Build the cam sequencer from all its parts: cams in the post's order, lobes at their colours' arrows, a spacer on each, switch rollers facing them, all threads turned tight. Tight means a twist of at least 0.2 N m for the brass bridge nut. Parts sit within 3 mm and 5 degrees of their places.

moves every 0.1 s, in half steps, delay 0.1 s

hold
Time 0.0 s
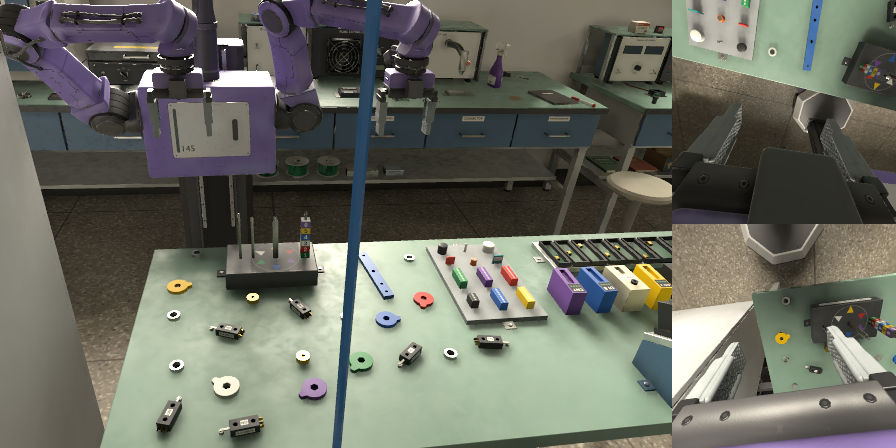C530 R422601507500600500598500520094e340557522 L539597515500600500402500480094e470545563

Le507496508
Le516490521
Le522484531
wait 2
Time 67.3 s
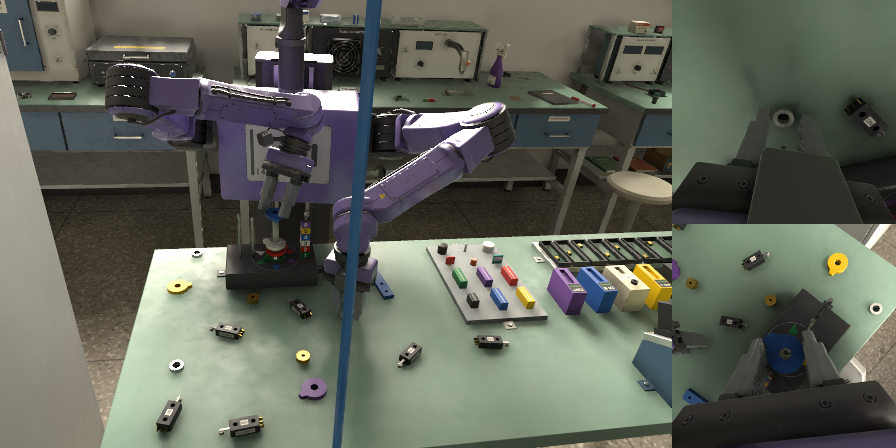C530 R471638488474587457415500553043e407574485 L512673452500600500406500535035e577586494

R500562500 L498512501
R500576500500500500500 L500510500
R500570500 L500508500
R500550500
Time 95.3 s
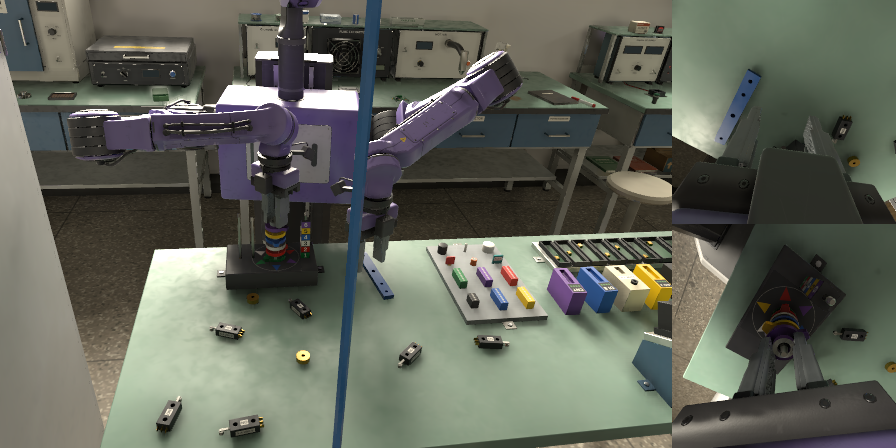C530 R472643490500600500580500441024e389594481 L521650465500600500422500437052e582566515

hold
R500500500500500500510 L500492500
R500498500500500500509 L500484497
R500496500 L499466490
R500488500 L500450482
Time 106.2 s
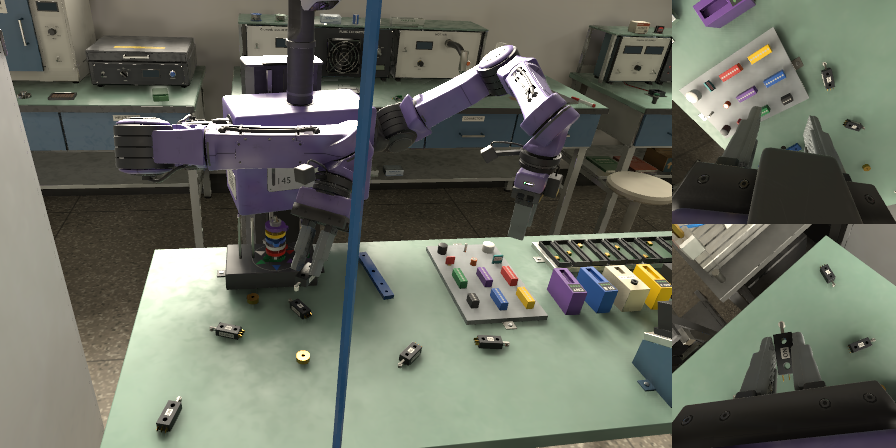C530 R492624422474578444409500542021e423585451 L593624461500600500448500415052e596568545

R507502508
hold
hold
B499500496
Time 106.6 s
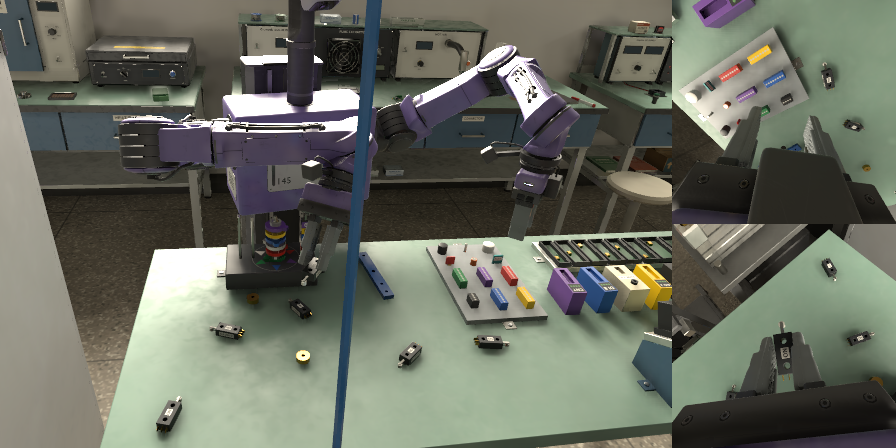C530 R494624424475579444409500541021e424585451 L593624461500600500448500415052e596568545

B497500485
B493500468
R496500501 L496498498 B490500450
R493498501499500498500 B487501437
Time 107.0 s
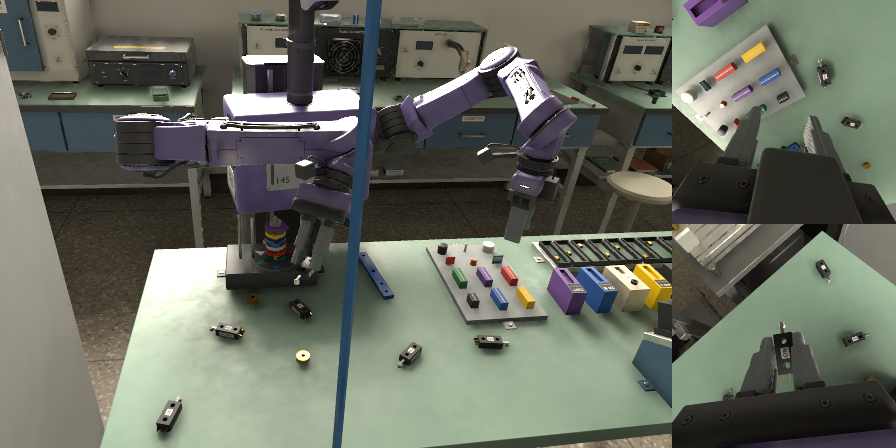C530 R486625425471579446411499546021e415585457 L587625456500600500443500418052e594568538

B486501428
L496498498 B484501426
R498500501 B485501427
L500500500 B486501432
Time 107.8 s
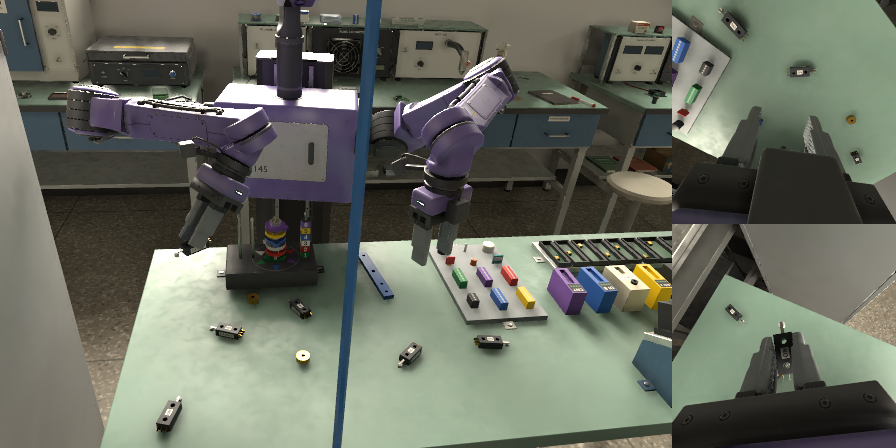C530 R437625440455579458432501574021e383585494 L542624434500600500418500442052e579568509

R506500498 L507502502
R505500496 L506502500
hold
hold
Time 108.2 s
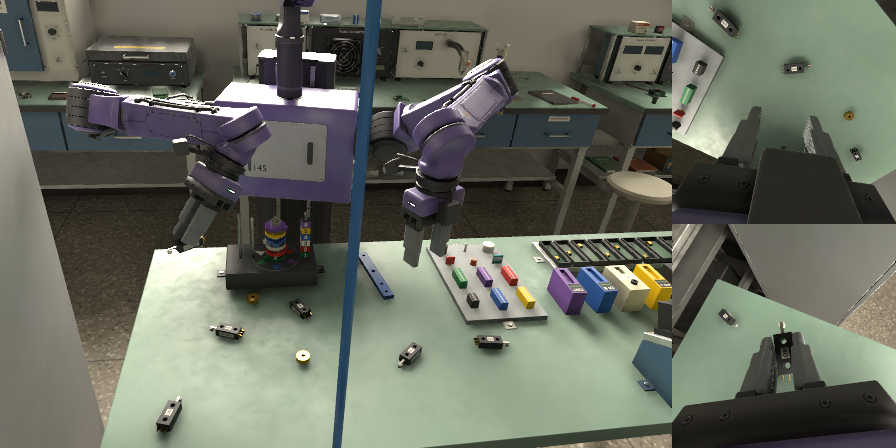C530 R437625440454579459433500574021e384585493 L542624434500600500418500443052e579568509

hold
hold
R506494510
R511486525500496500500
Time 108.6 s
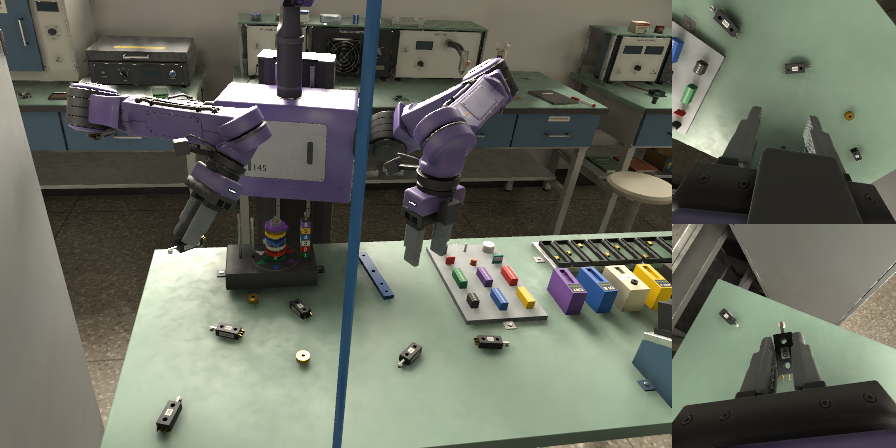C530 R437624440454579459433500574021e384585493 L542624434500600500418500443052e580568510

R521484548500480500500
R528486566501460502500
R531492572500434503500
R529496567500414503500
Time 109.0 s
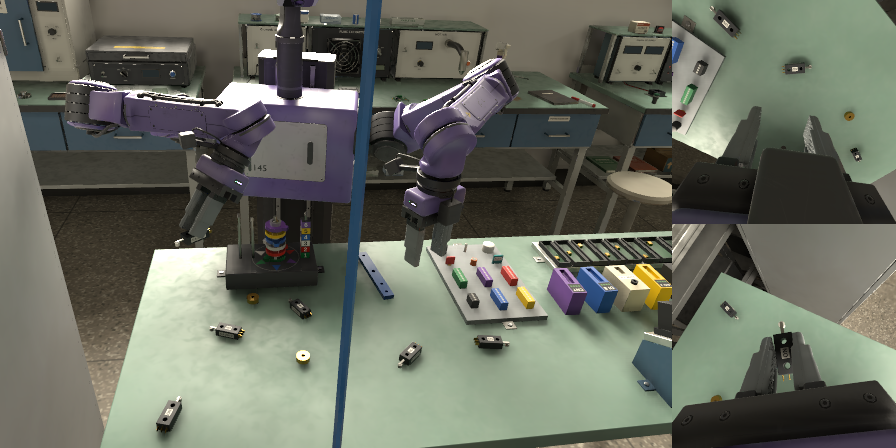C530 R440622447459579453425500566021e380584495 L542624434500600500418500443052e580568510

R527502561500400503500
R526502557500392503500
R525504556498390501500
R525504556497390503500
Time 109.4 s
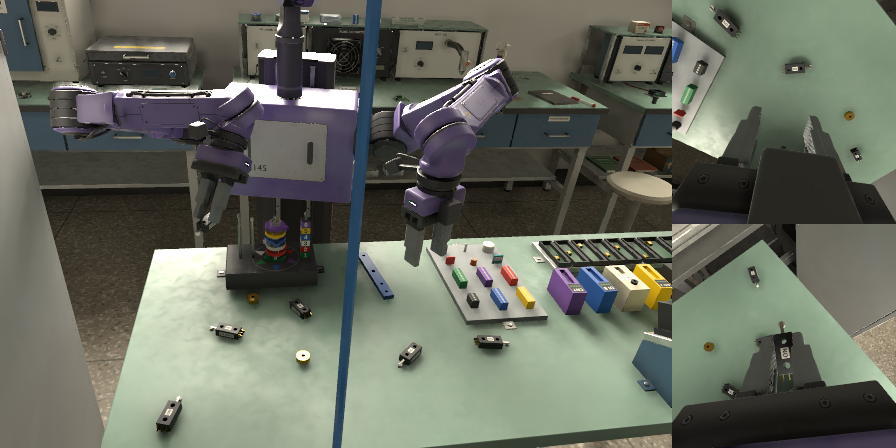C530 R444622457487578439402499520021e367592501 L542624434500600500418500443052e580568510

R525506556497390503500
R525506556497388503500
R525506556497388500500e431574576
R525506556497388500500
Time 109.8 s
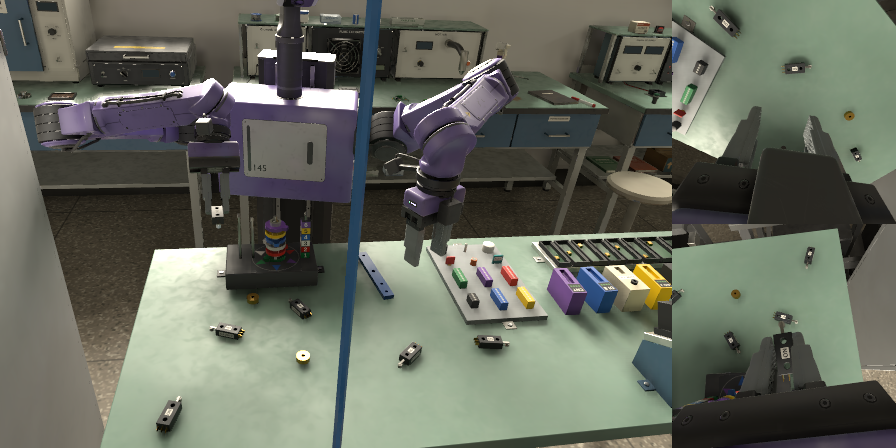C530 R448623465522578441408497462021e354603511 L542624434500600500418500443052e580568510

R526508554497388497500
R526508554497388497500
R526508554497388497500
R525510553497390497500
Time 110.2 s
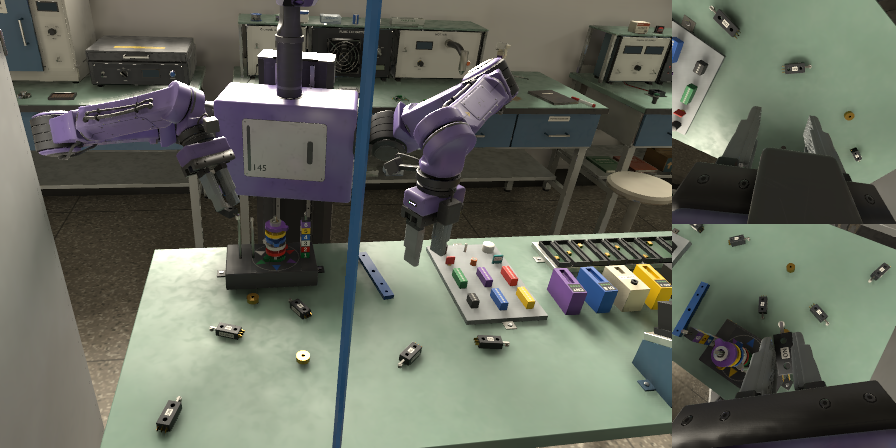C530 R452625474551577462445496417021e348610520 L542624434500600500418500443052e580568510

R526512554498392494500
R526516557498400494500e511530480
R525520556499422496500e516524476
R522524550500448497500
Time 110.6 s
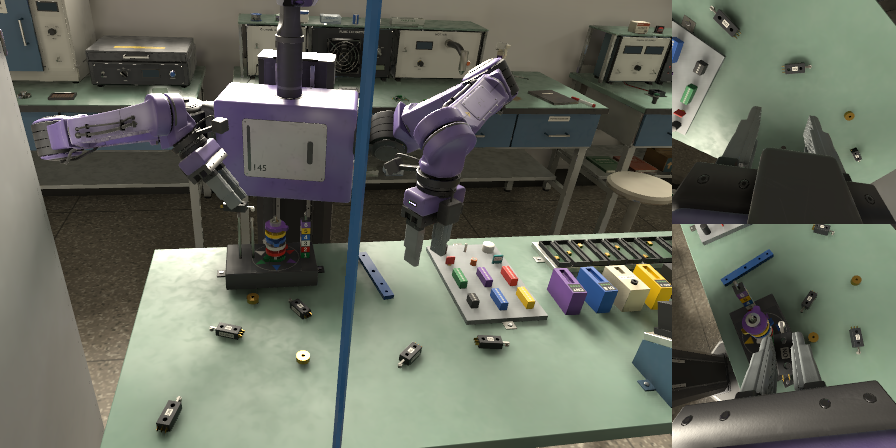C530 R456627483565576494497495400021e349614519 L542624434500600500418500443052e580568510

R516520534
R509514519500488500500
hold
hold
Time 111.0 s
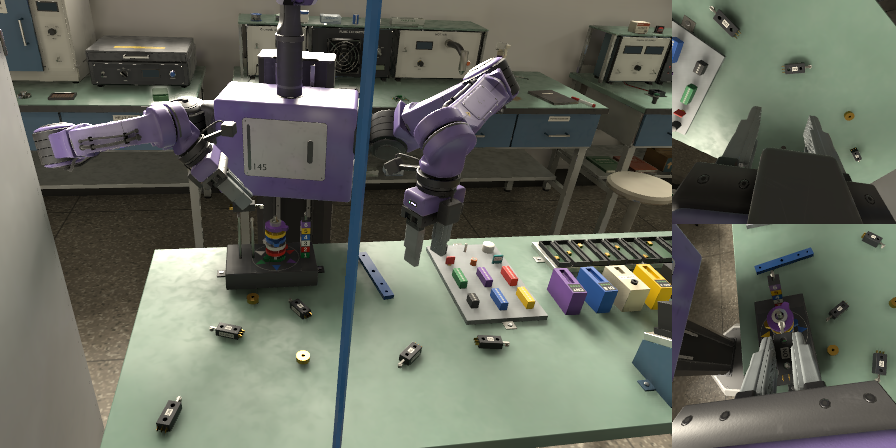C530 R458630488566575505514495401021e350616518 L542624434500600500418500443052e580568510

hold
hold
R500506503499500498500
R500512503
R500518503
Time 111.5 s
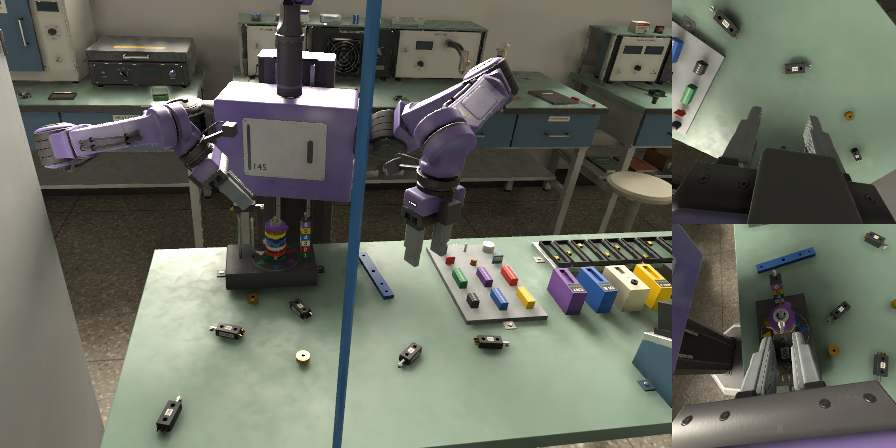C530 R458631488566575505514495401021e349616518 L542624434500600500418500443052e580568510

R498520501
R498522501
R497524500
R498520501
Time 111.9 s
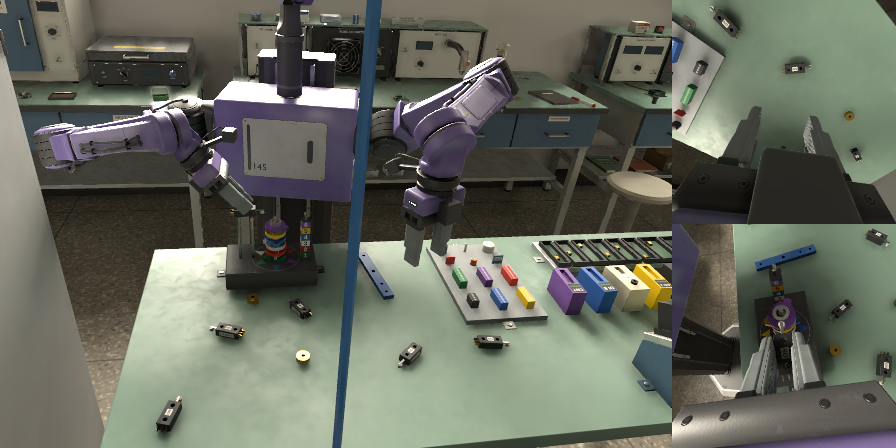C530 R458634488566575505514494401021e349617520 L542624434500600500418500443052e580568510

hold
hold
hold
hold
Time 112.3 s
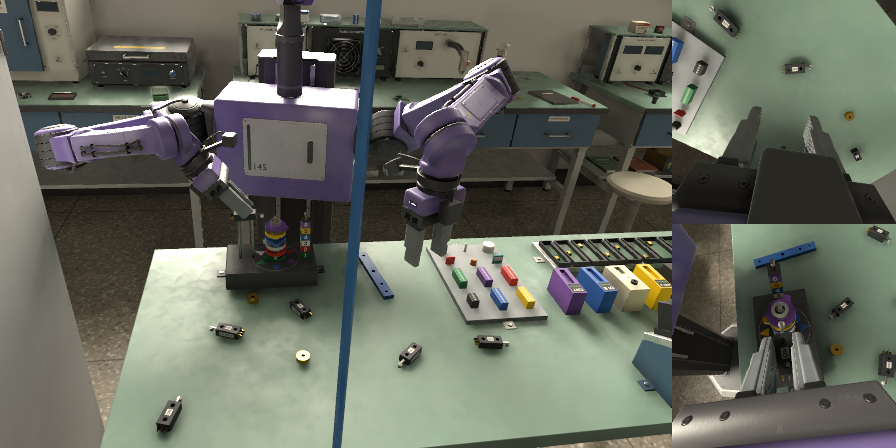C530 R458635488566575505514494401021e349617520 L542624434500600500418500443052e580568510

R500532500507500508500
R502564499509500513500
R502592499509500513500
R500600500
R500602500
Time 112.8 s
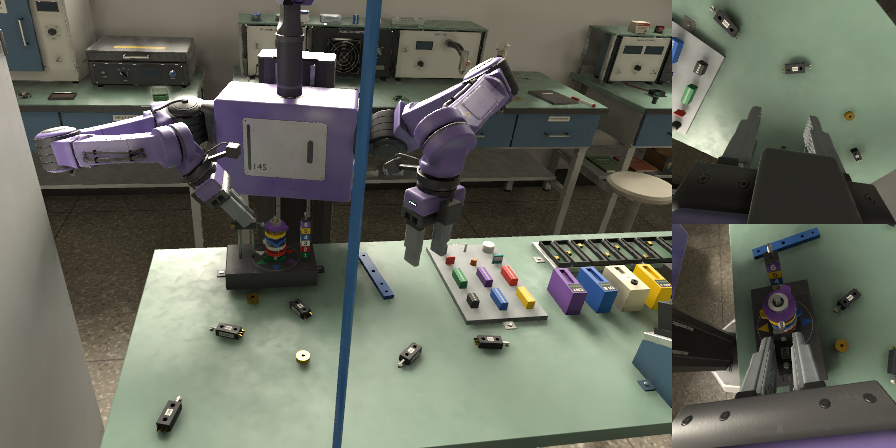C530 R458644488562578508514499401021e350620519 L542624434500600500418500443052e580568510

R500598503501500502500
R500578503
R500554500e500522506
hold
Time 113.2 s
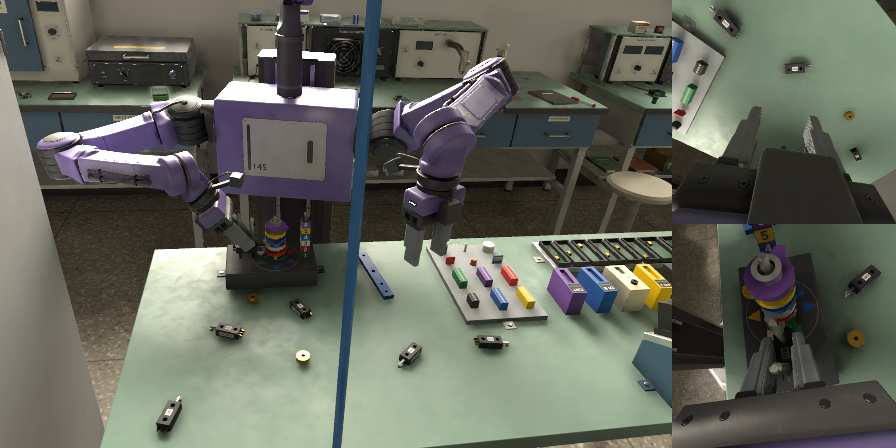C530 R458659488561578509514500401021e349623520 L542624434500600500418500443052e580568510

R500512500
hold
hold
hold
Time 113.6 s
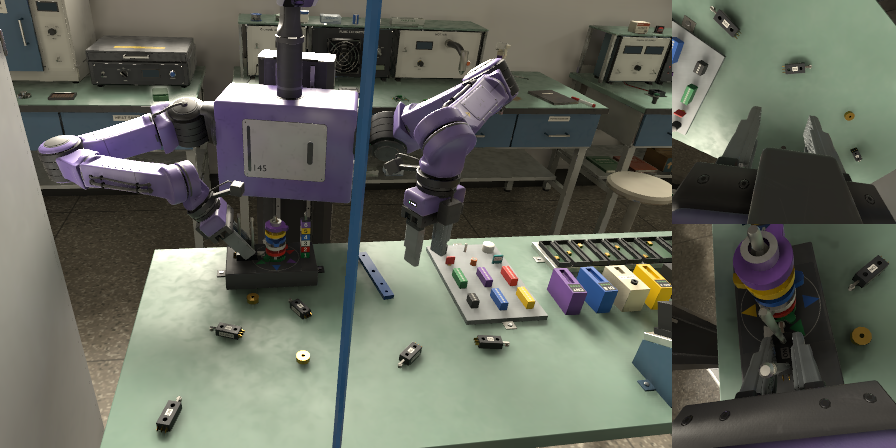C530 R458661488561579509514500401021e350625520 L542624434500600500418500443052e580568510

R500500500500500500512
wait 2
R500500500
R500496500
R500490500
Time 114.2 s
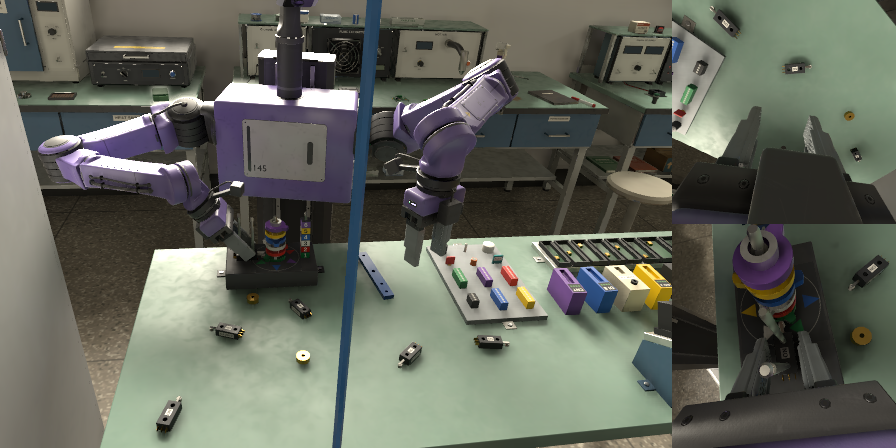C530 R458661488561579509514500401033e350625520 L542624434500600500418500443052e580568510

R500472500
R500444500
R500410500
R500378500
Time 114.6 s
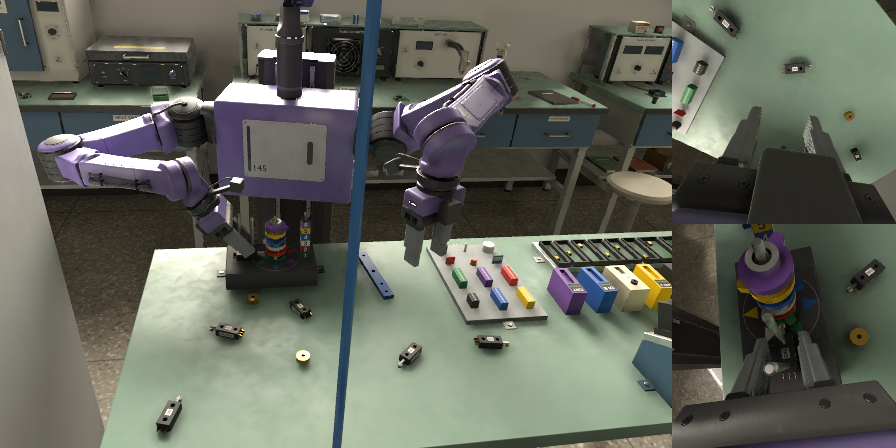C530 R458656488561579509514500401033e350622519 L542624434500600500418500443052e580568510

R503368500
R504382499e516464470
R515414487500504503500e525474459
R534452465499514508500
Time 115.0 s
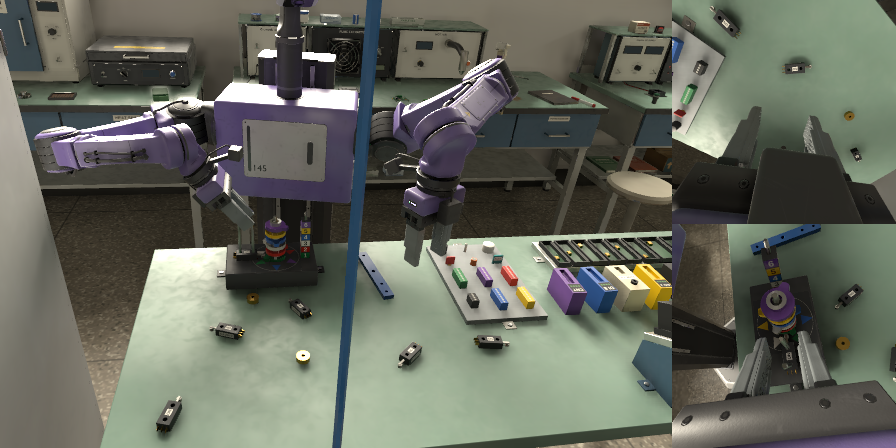C530 R458637488561579508514499401033e351616515 L542624434500600500418500443052e580568510

R554490440500532518500
R573522420501554534500
R583546409505572546500
R587566405509584556500
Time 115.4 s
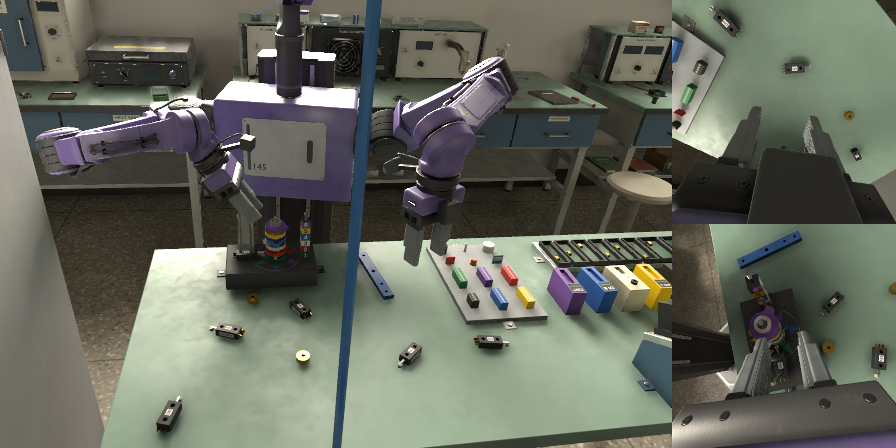C530 R466635479553585499497501400033e363611501 L542624434500600500418500443052e580567510

R583584409515592556500
R575602416520594557500
R563618429525594553500
R549632444528588547500
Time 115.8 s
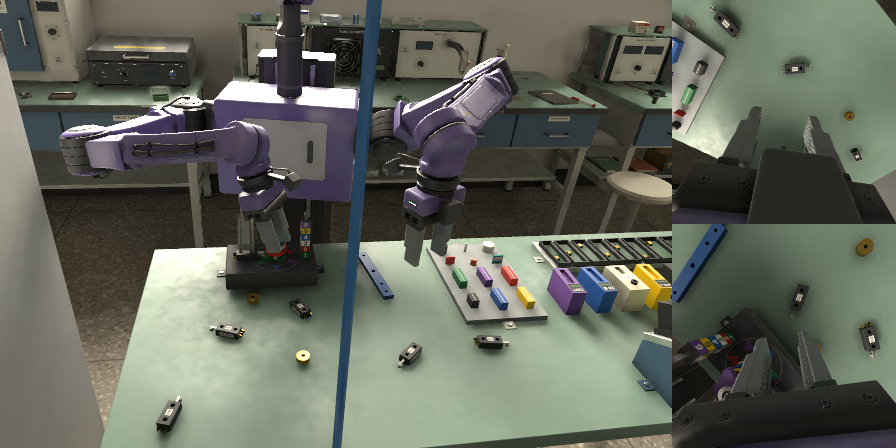C530 R479648466522597491452502412033e388604486 L542624434500600500418500443052e580567510

R534628460524572537500
R520610474518548524500
R511578488
R502546496504512505500
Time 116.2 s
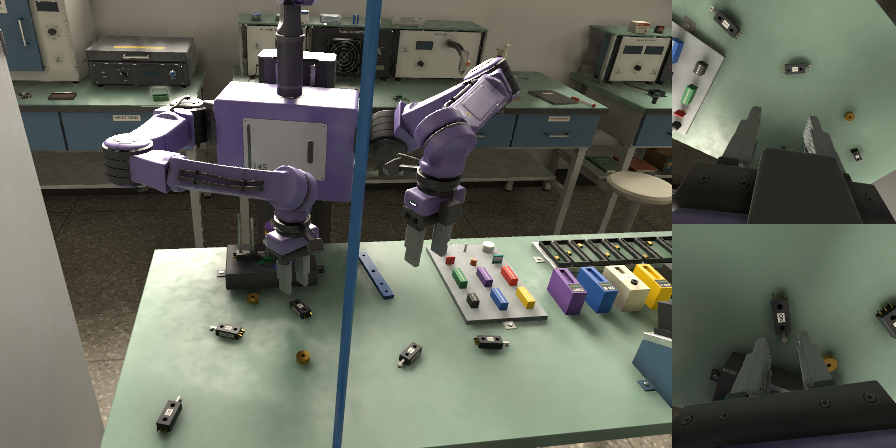C530 R485666459501600499424500435033e404609482 L543624434500600500418500443052e580567510

hold
R500508500
hold
hold
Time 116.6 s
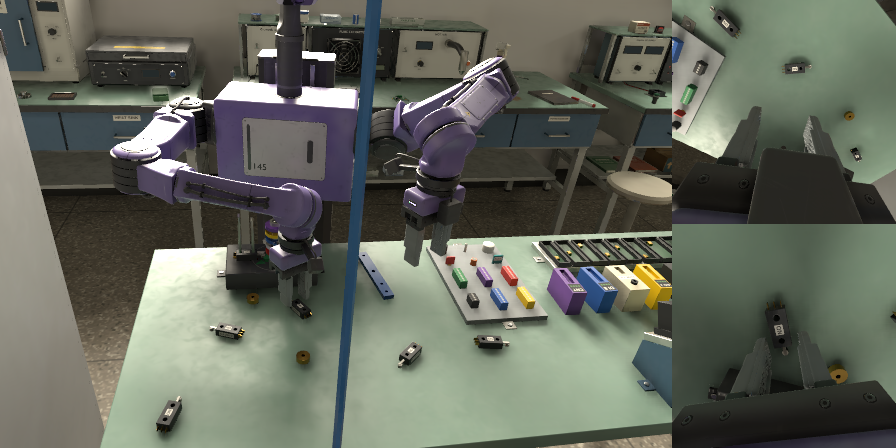C530 R485670459500600500422500438033e405610482 L542624434500600500418500443052e580568510

hold
R501508502
R503514500499500498500e500516500
R503518500
R501518502
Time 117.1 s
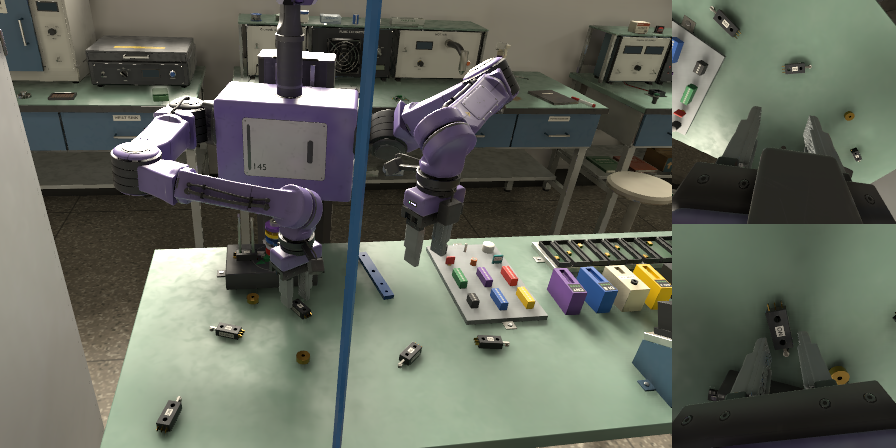C530 R485672459500600500422500438033e405612482 L542624434500600500418500443052e580568510

hold
hold
R500502500
hold
